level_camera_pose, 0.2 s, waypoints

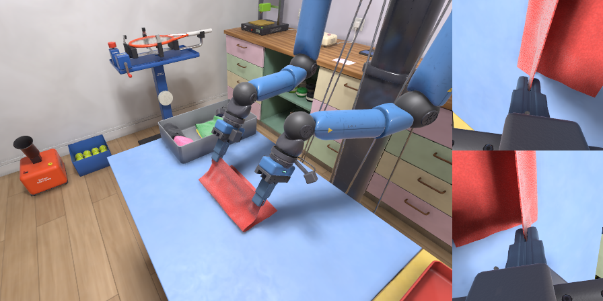R -46 524 636, -42 85 -33, -66 -53 -53, 2. L 73 523 447, -43 85 -31, 69 53 49, 2. Base. Camera 607, -2 62 79, 100 3 0
R488631409458585467434447447002 L518631362457585469569553549002 B500500500

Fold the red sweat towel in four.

R492634411454581464436442450000 L522634364452581466567558546000
